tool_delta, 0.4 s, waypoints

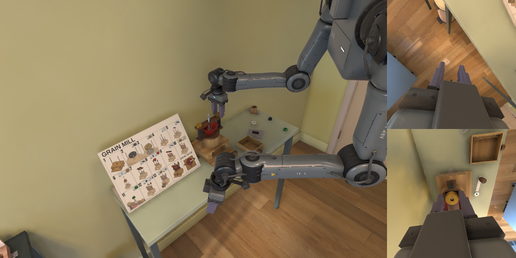R 70 697 1071, 0 100 0, 69 0 -72, 38. L -1 741 538, -25 97 5, 19 0 98, 34. Base. Camera 908, -5 59 80, 100 9 0

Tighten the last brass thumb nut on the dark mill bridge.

R500500500500500399500 L500500500 B500500500
